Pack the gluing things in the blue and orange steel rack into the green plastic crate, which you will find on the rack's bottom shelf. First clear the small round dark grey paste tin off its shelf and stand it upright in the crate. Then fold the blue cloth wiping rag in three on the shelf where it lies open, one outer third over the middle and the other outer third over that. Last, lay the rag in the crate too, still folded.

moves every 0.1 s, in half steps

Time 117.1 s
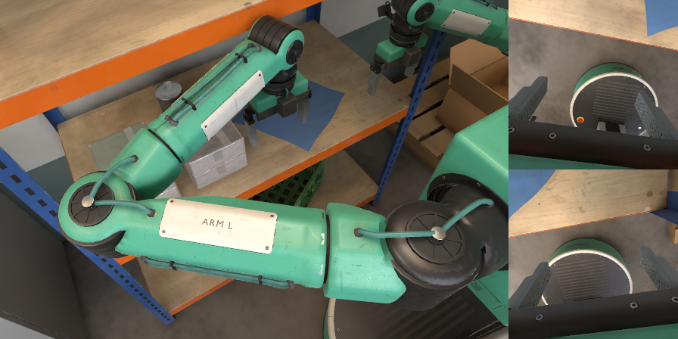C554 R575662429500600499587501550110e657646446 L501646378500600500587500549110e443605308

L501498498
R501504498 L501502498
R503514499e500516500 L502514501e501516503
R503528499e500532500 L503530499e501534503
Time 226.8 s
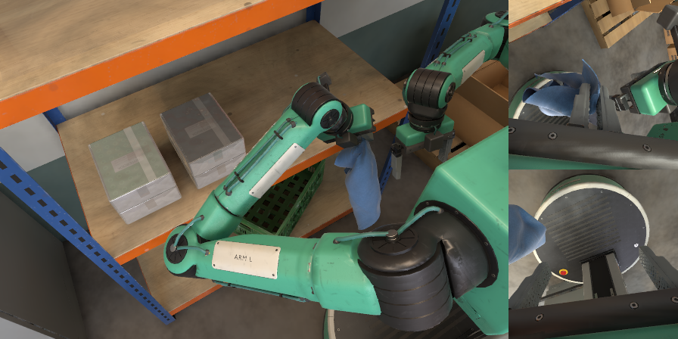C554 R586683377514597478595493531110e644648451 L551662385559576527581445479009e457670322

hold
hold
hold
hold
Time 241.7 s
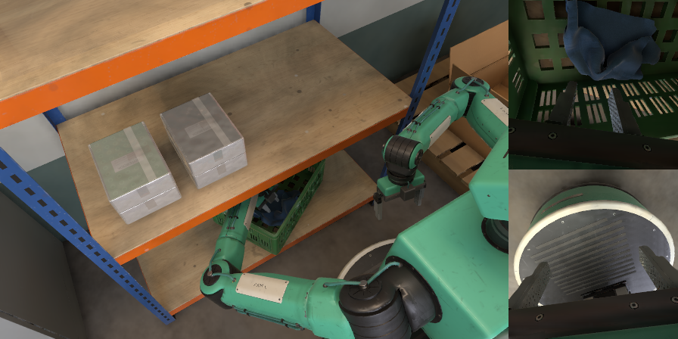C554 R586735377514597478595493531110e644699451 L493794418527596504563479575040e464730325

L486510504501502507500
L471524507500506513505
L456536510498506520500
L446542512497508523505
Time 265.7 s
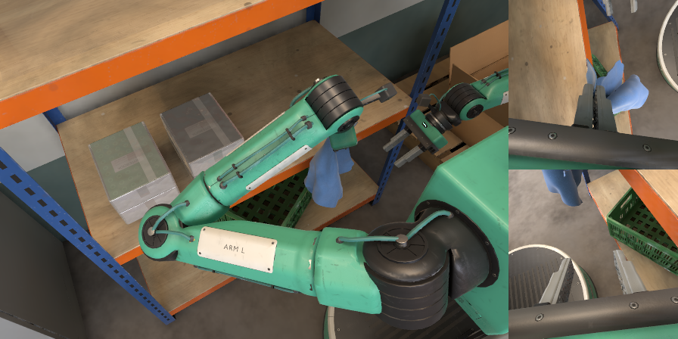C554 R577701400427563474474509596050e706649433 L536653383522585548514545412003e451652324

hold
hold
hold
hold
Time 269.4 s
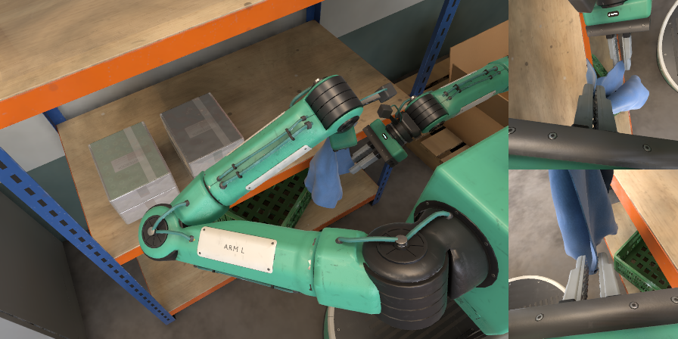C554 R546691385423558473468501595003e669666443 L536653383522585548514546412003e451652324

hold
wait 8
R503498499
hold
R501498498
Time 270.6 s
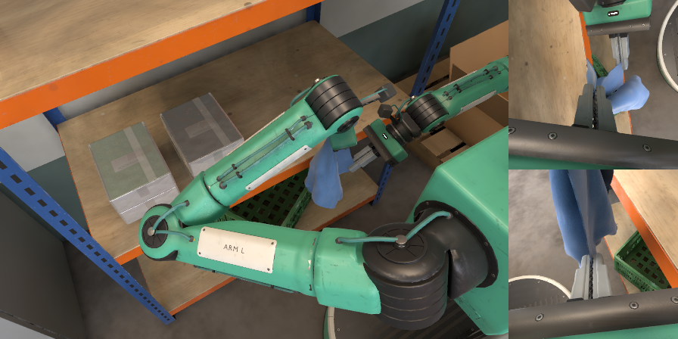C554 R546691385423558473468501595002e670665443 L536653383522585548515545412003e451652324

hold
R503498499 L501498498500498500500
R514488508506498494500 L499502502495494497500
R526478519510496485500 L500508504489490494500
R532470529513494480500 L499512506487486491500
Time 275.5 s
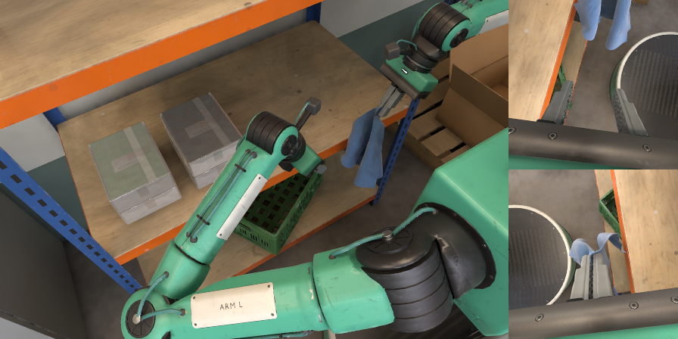C554 R562659400459589482452495587002e666623452 L520671374543583536558504419050e447660288

R491464484494500503500 L466548459509492480500
R492468485494498503500 L475562466508492481500
R493472487495498504500 L480568473506492481500
R492474489495500504500 L488572480508492481500
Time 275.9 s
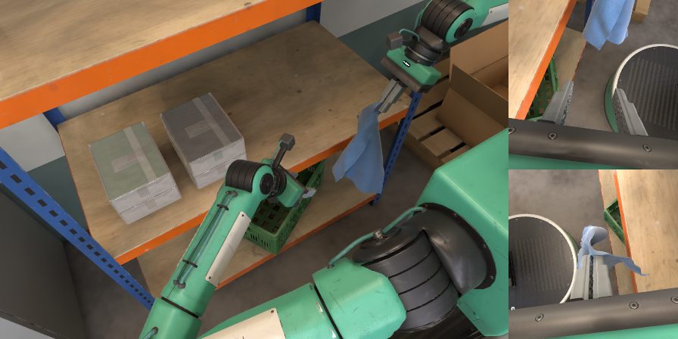C554 R560652397457587478451497587002e665621452 L514685368553574543563500422050e450651261

R490478490494500503500 L497574485508492481500
R490482493494498503500 L503572490507492483500
R491486495495498504500 L503570495505494487500
R494492494 L502558496503496490500
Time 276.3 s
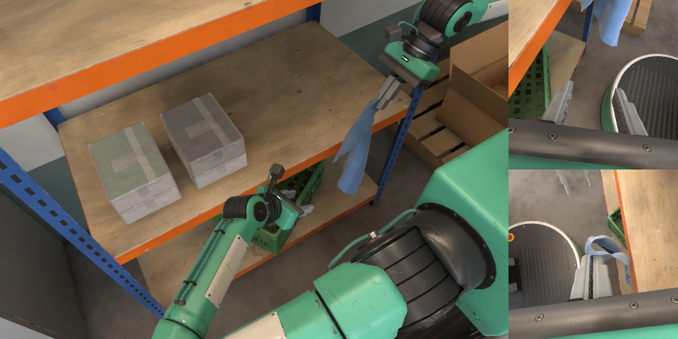C554 R558649396455586475451500587002e663621452 L514699366558566548566496425050e452649253

R496496495499500502500 L504542497504498493500
R499496497499500502500 L504524497502498496500
hold
hold
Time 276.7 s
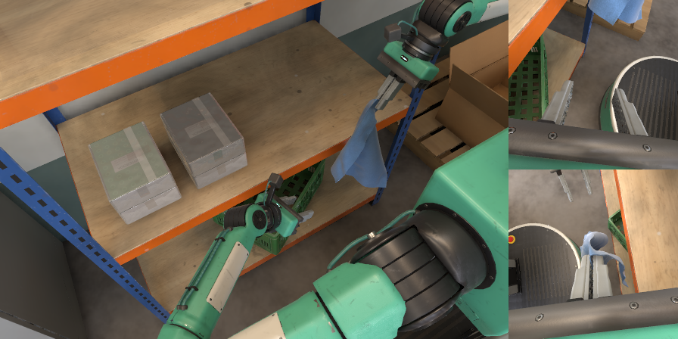C554 R558649396454585474451500587002e662621453 L515705365560563550567495426050e453651252

L500498500
hold
hold
hold
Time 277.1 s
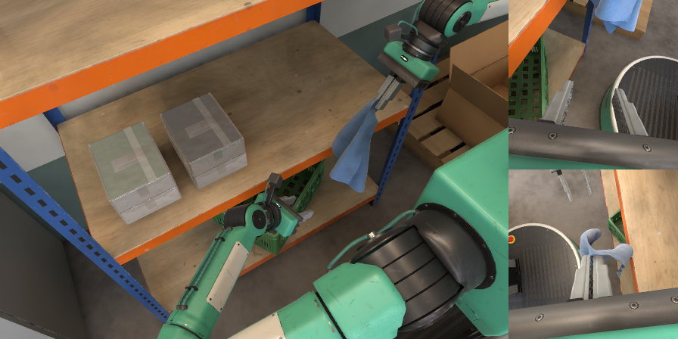C554 R558649396454585474451500587002e662621453 L514705365560563550567495426050e453651252

hold
hold
hold
hold
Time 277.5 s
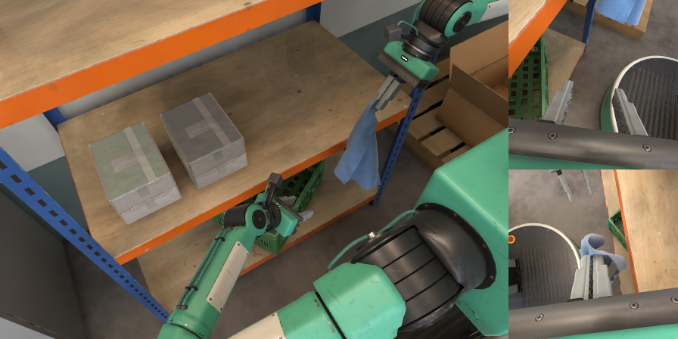C554 R558649396454585474451500587002e662621452 L514705365560563550567495426050e453651252

hold
hold
hold
hold
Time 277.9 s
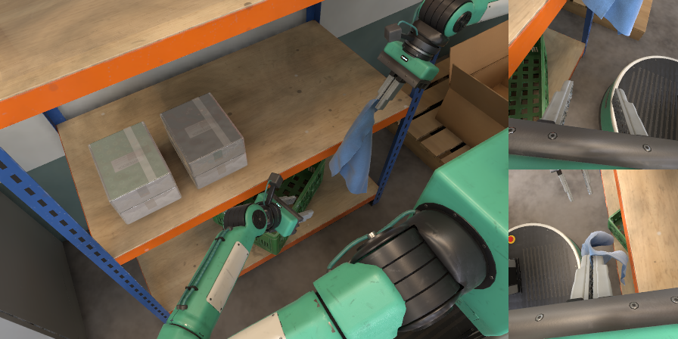C554 R558649396454585474451500587002e662621452 L514705365560563550567495426050e453651252

hold
hold
hold
hold
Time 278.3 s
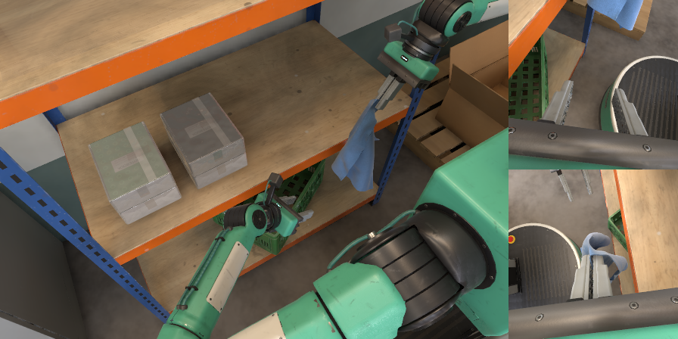C554 R558649396454585474451500587002e662621452 L514705365560563550567495426050e453651252

hold
hold
hold
hold
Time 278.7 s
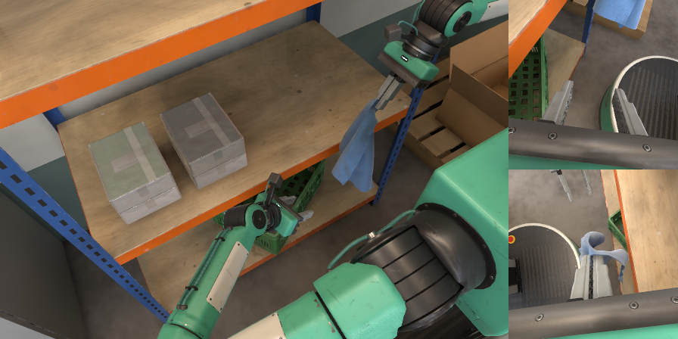C554 R558649396454585474451500587002e662621452 L514705365560563550567495426050e453651252

hold
hold
hold
hold
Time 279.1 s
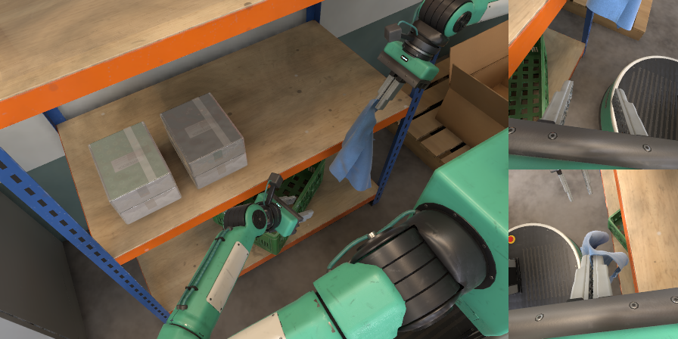C554 R558649396454585474451500587002e662621452 L514705365560563550567495426050e453651252

hold
hold
hold
hold
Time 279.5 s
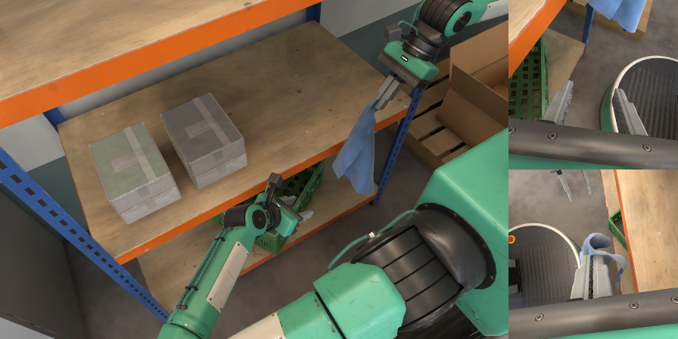C554 R558649396454585474451500587002e662621452 L514705365560563550567495426050e453651252

hold
hold
hold
hold
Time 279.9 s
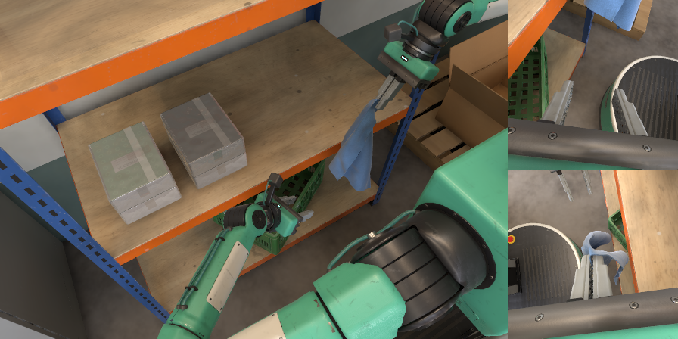C554 R558649396454585474451500587002e662621452 L514705365560563550567495426050e453651252

hold
hold
hold
hold
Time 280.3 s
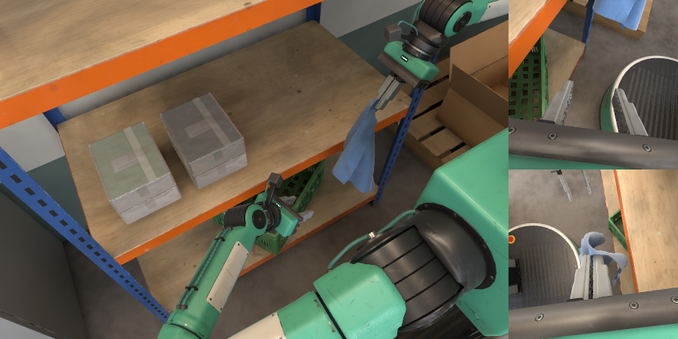C554 R558649396454585474451500587002e662621452 L514705365560563550567495426050e453651252

hold
hold
hold
hold
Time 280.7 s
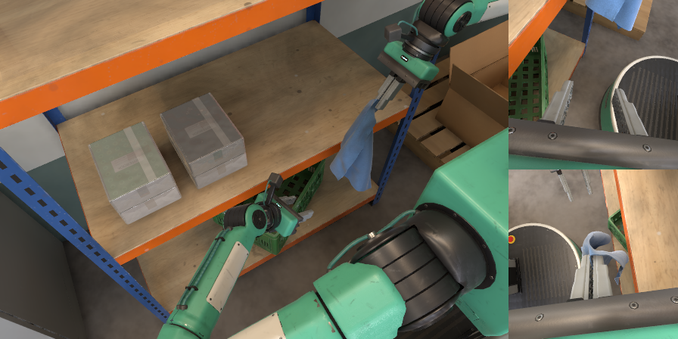C554 R558649396454585474451500587002e662621452 L514705365560563550567495426050e453651252

hold
hold
hold
hold
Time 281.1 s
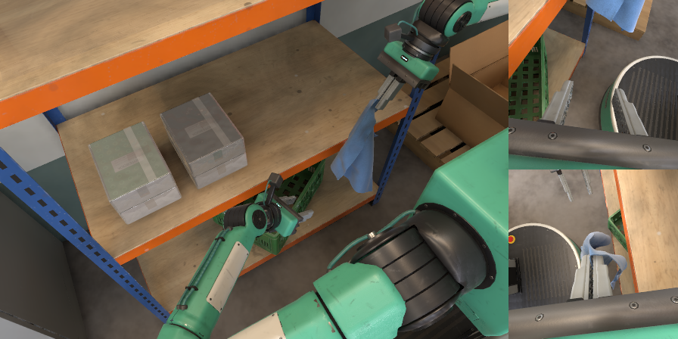C554 R558649396454585474451500587002e662621452 L514705365560563550567495426050e453651252

hold
hold
hold
hold
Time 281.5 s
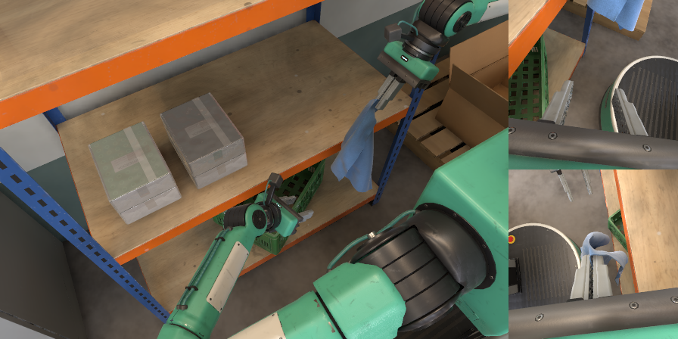C554 R558649396454585474451500587002e662621452 L514705365560563550567495426050e453651252

hold
hold
hold
hold
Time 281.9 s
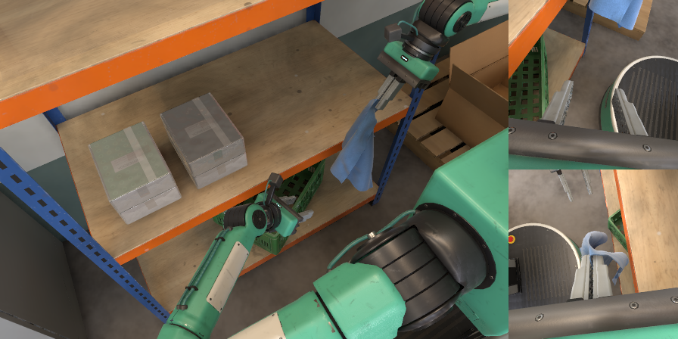C554 R558649396454585474451500587002e662621452 L514705365560563550567495426050e453651252

hold
hold
hold
hold
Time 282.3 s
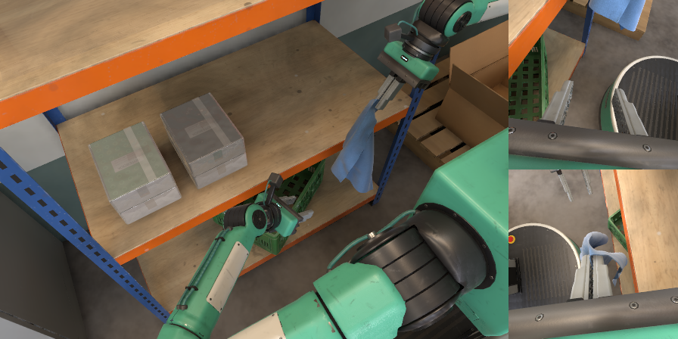C554 R558649396454585474451500587002e662621452 L514705365560563550567495426050e453651252

hold
hold
hold
hold
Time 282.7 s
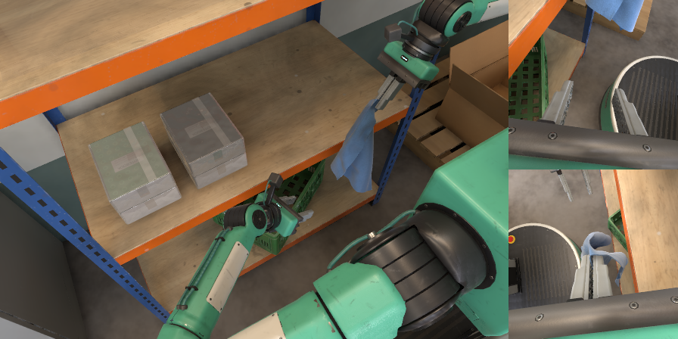C554 R558649396454585474451500587002e662621452 L514705365560563550567495426050e453651252

hold
hold
hold
L515472501501504498507
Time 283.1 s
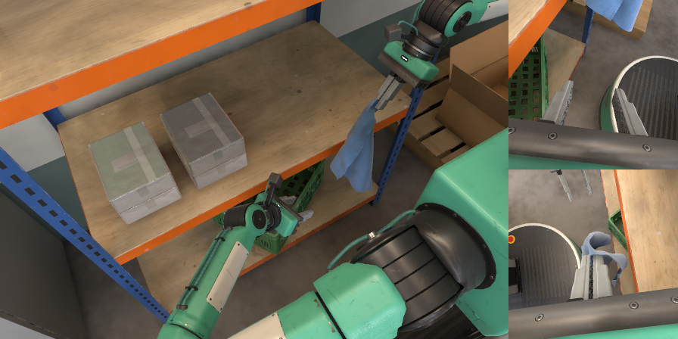C554 R558649396454585474451500587002e662621452 L515704365560563549567495426050e453651252

L530444503503506495515
L538430505504508493500
L538428505504508493505
L535434503504508493500
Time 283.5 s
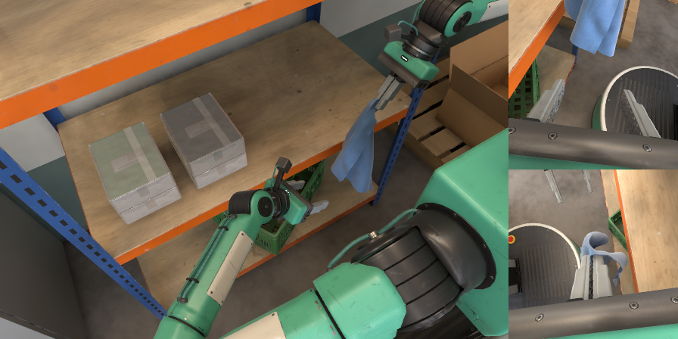C554 R558649396454585474451500587002e662621452 L522690367565559548563493422070e452651254

L529446502503506495500
L517468502
hold
hold
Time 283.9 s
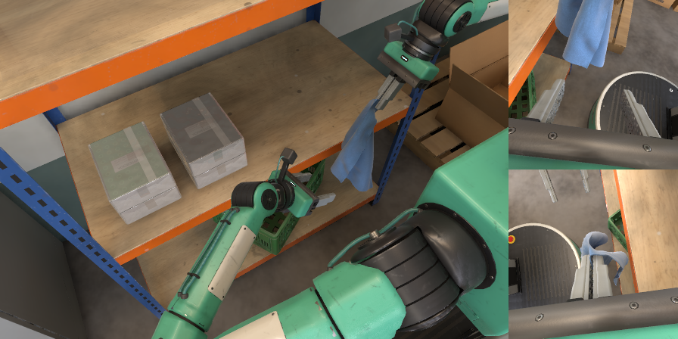C554 R558649396454585474451500587002e662621453 L525685367567557547561493421070e452652256

L503500499
hold
hold
R502496501500508500500e501490498 L501496507500496500500
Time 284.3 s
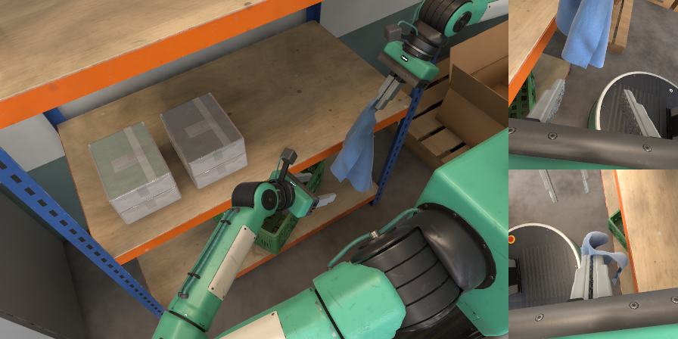C554 R558649396454585474451500587002e662621453 L525685367567557547561493421070e452653256

R500490504500522500500e505478498 L502494522501490503496
R501486507500530500500 L502492533501486503500
R500484509499534502500 L501492537501484503500
R500484509499534502500 L501492537500484504500
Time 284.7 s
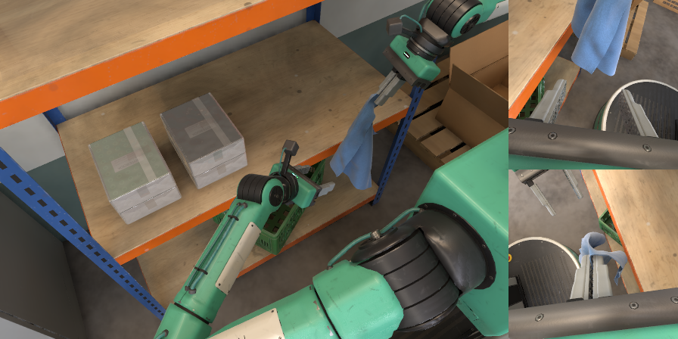C554 R557646398449585485472500596002e663616452 L525684374561558554569495428066e452658261

R501482507502536501500 L501492535500482504496e501526537
R501484507502536501500 L501490537500482504500
R500484509500536500500 L501492537501484503500
R500486509500534500500 L501492535501484503500
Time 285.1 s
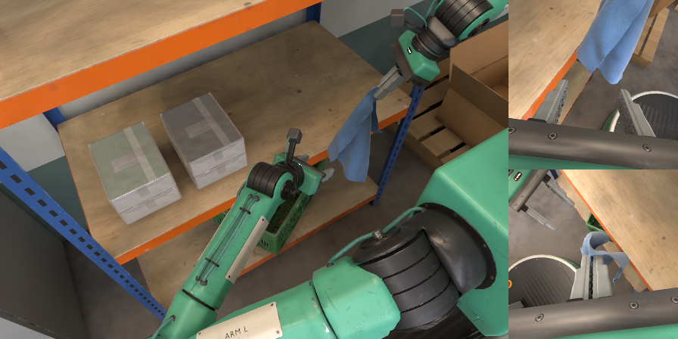C554 R557643400447585499498500600002e662610451 L525682382552560561578496437062e452664268

R500484509500534500500 L501492535500482504495
R501484507500534500500 L501492535500482504500
R502484508502536501500e482468495 L502492538500484504500
R501484507502534501500e482466495 L502492533500486504500
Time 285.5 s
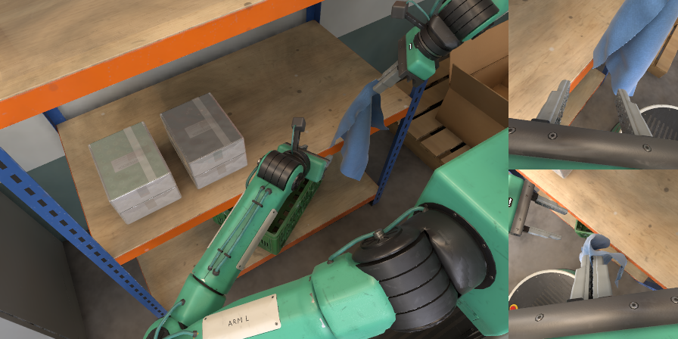C554 R557640401449585513524499597002e658604451 L525681390542561567585499447057e453672277

R499486506500530500500e482470495 L502492530501486503500
R500490504500520500500 L500496521501490503500
hold
L502496501
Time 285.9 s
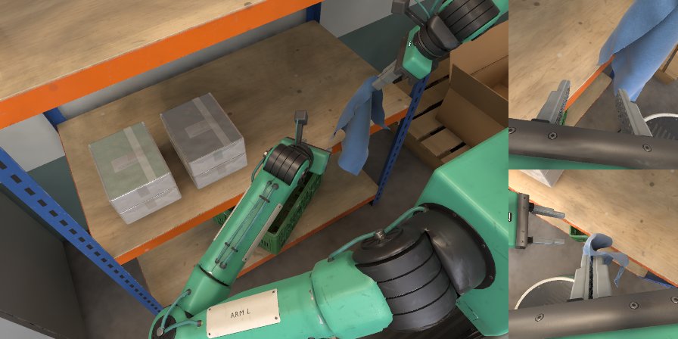C554 R557639402451585519535499594002e655599449 L525680394538562569588500452057e455676284

R503498499
hold
hold
hold
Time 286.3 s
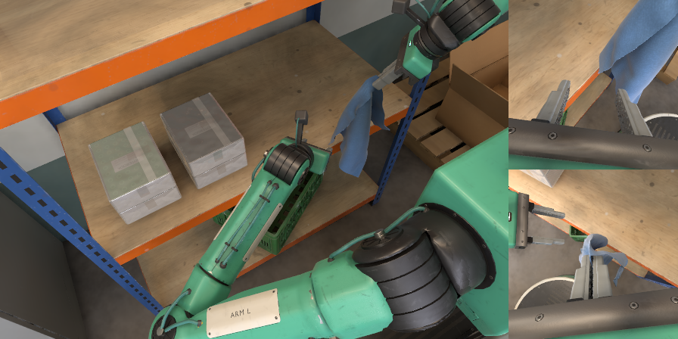C554 R557639402451585519535499594002e655600449 L525680394538562569588500452057e455676284

hold
hold
hold
hold
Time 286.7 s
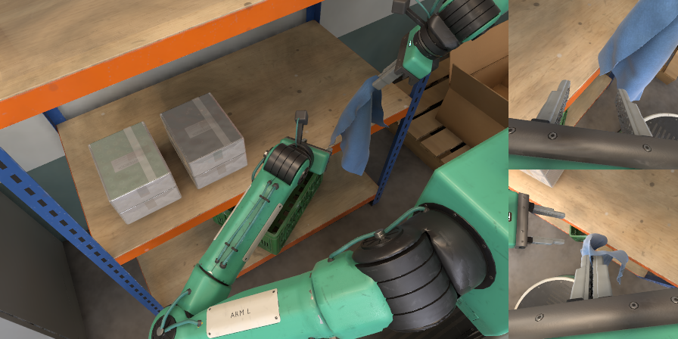C554 R557639402451585519535499594002e655600449 L525680394538562569588500452057e455676284

hold
hold
hold
hold
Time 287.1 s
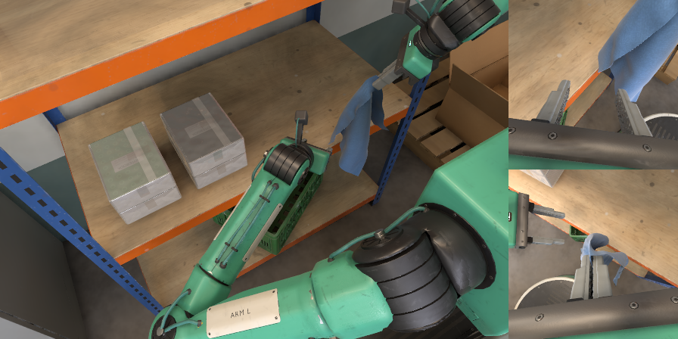C554 R557639402451585519535499594002e655600449 L525680394538562569588500452057e455676284

hold
hold
hold
hold
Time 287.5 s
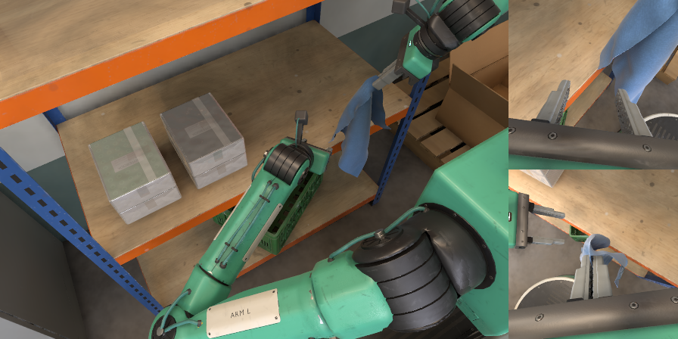C554 R557639402451585519535499594002e655600449 L525680394538562569588500452057e455676284

hold
hold
hold
hold
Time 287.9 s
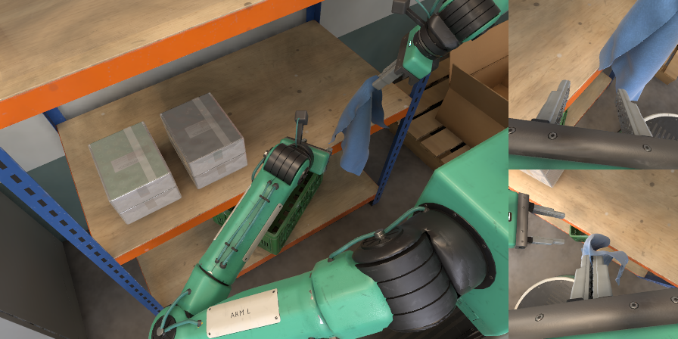C554 R557639402451585519535499594002e655600449 L525680394538562569588500452057e455676284

hold
hold
hold
hold
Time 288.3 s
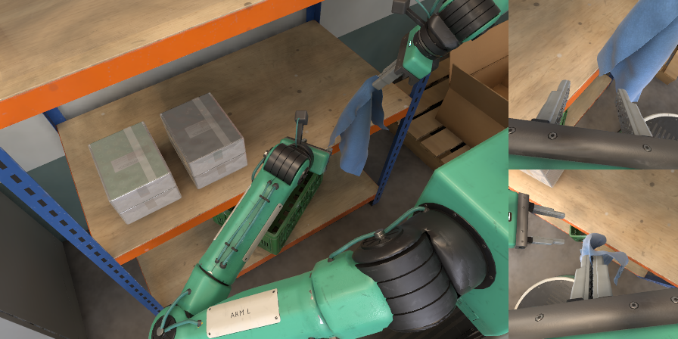C554 R557639402451585519535499594002e655600449 L525680394538562569588500452057e455676284

hold
L501502498500498500490
L506512497504496497500
L513522493506494497491
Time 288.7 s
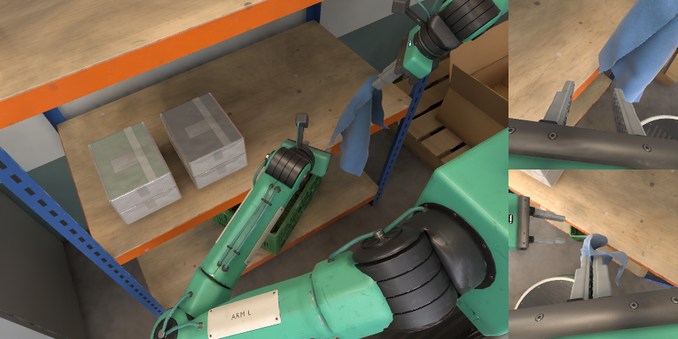C554 R557639402451585519535499594002e655600449 L525681394537561570588500453047e455677283

L514526492506494497500
L511524492505494498500
L506514497
hold
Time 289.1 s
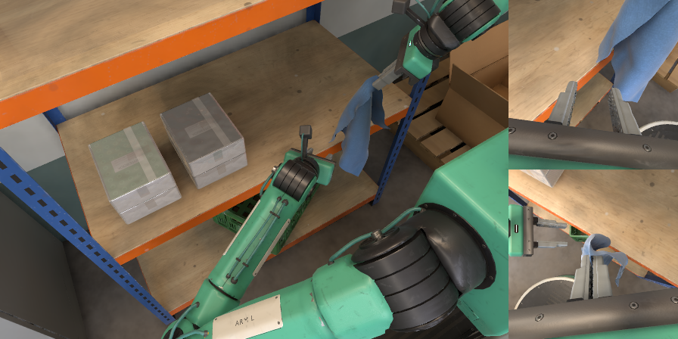C554 R557639402451585519535499594002e655600449 L527686393535558574590500457040e458680278

R503498499499502502500
hold
hold
L504500502
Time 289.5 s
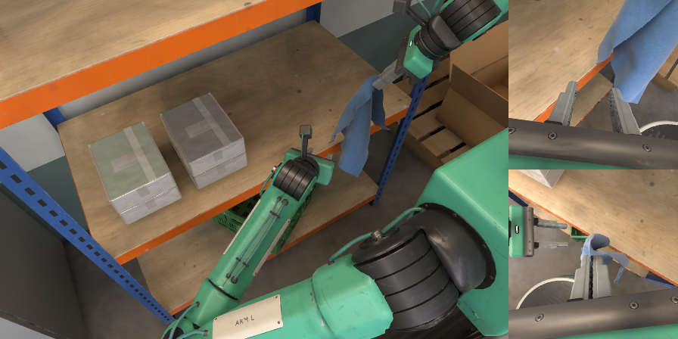C554 R557639402450585519535500594002e656600450 L527686393535558574590500457040e458680279

L511506513
L521510528
L527512535
L525512534
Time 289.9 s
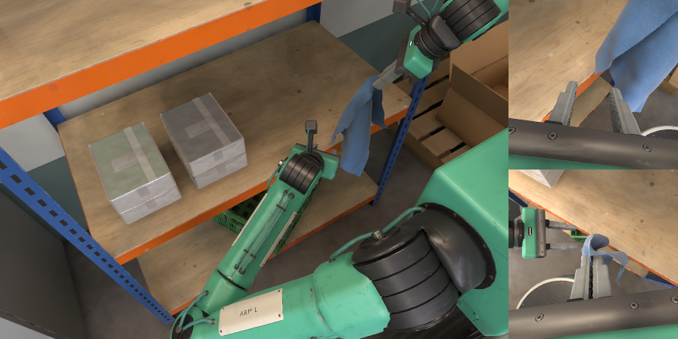C554 R557639402450585519535500594002e656600450 L531689399535558574590500457040e461686285

L523510533
L522510530
L515506519
hold
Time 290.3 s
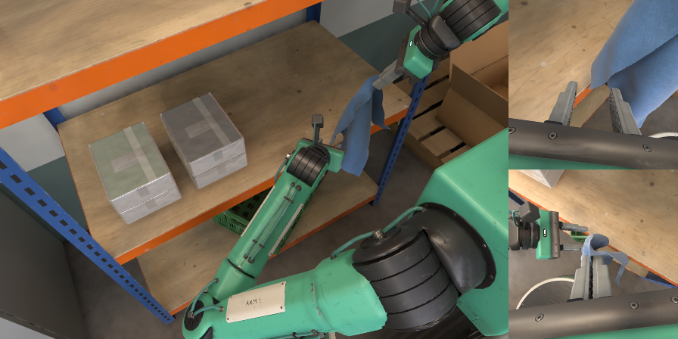C554 R557639402450585519535500594002e656600450 L535691404535558574590500457040e465691293

L501498498
L501498498501500498460
hold
hold
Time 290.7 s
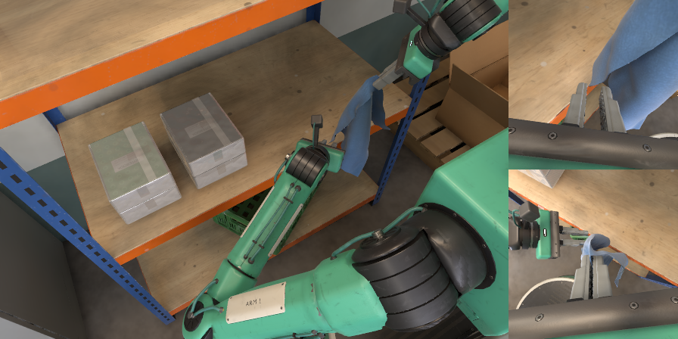C554 R557639402450585519535500594002e656600450 L535691404536557574590500457006e465691293

hold
hold
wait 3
L501498498502500501540
L501498498502500501540
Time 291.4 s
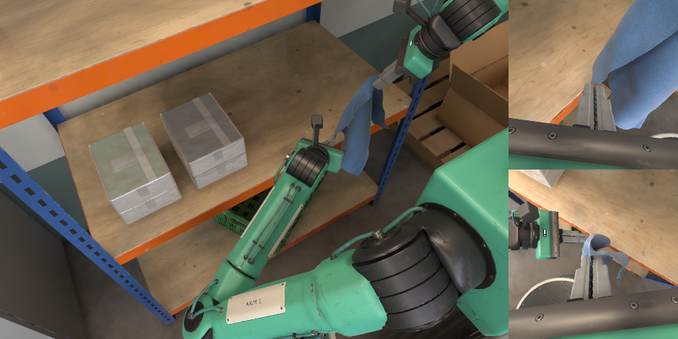C554 R557639402450585519535500594002e656600450 L535691404536557574590500457012e465691292

L501498498500500500540
L503498499499500502522
hold
L500500500500500500500
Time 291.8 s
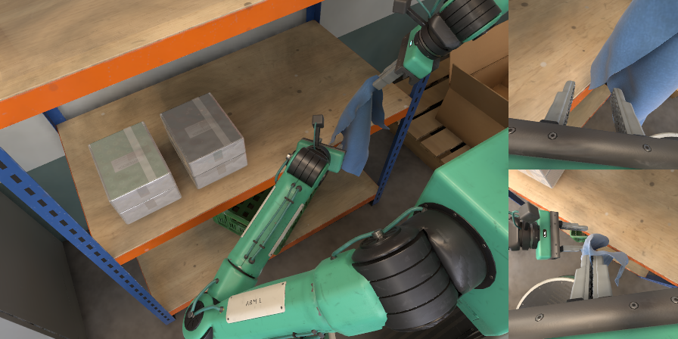C554 R557639402450585519535500594002e656600450 L535691404535557574590501457045e465691293

L498498495
L494494485
L491490479
L492490477
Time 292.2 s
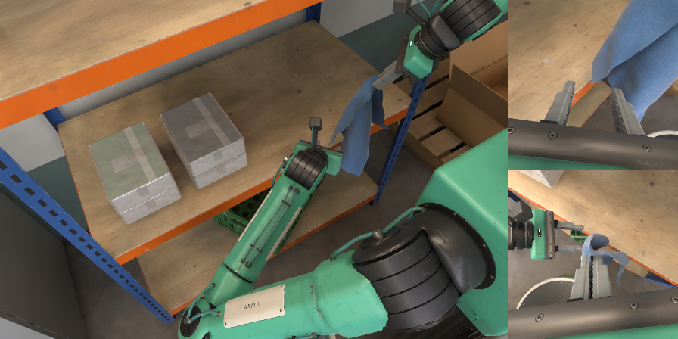C554 R557639402450585519535500594002e656600450 L533690402535557574590500457045e464690290

L495492484
L498496492
hold
hold
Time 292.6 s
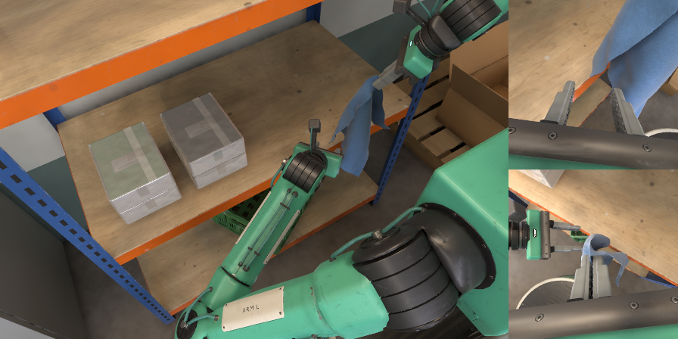C554 R557639402450585519535500594002e656600450 L533689399535557574590500457045e463688288

L501490507
L500480513
L501478514
L502480513
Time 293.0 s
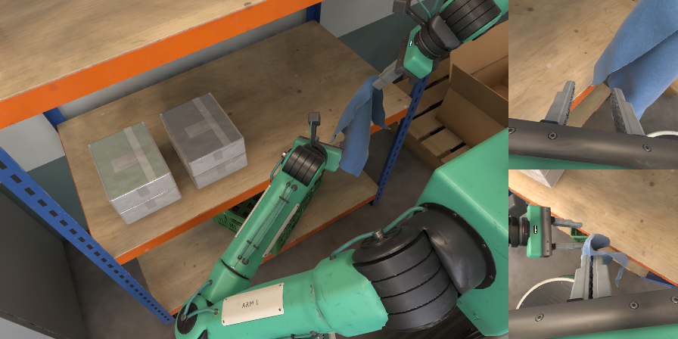C554 R557639402450585519535500594002e656600450 L533686402535557574590500457045e462688291

L502486508
hold
hold
hold
L507510508500500500495
